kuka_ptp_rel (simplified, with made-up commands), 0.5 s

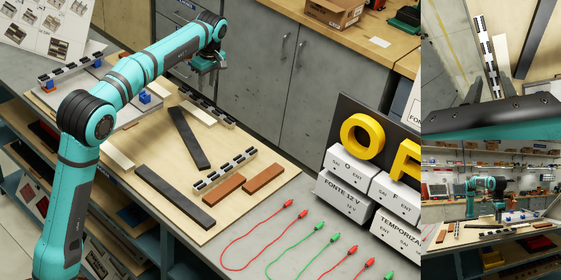R joints -16 16 78 0 86 -78, 793 211 979, 0 0 -100, -100 -8 0, 37. Camera -250 -962 2119, 51 55 -66, 77 -64 5

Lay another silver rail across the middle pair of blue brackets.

PTP_REL {A1 0.04, A2 0.20, A3 4.90, A4 0.00, A5 -5.09, A6 -0.03}
